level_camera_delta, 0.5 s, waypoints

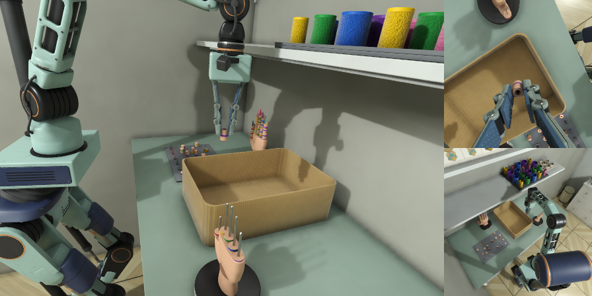R 19 210 640, -1 100 0, -100 -1 -7, 18. Base. Camera 531, 2 39 92, 100 -6 0

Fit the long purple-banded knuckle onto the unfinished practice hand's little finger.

R532538305500471500482
